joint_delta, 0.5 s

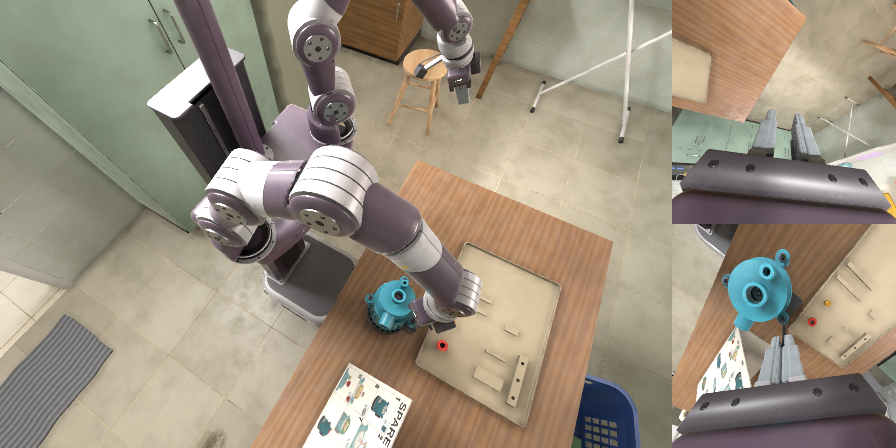R joints -9 30 22 86 0 42 51, 488 -123 291, 0 0 -100, 67 74 0, 5. L joints 42 -11 25 120 -1 20 -20, 328 429 421, 32 30 -90, -38 91 16, 24. Torso joints 821. Base. Camera 395 -318 1004, -25 37 -89, 86 51 -3

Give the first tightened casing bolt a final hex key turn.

R500503504501500491500495 L500501500500499500501500 B500500500
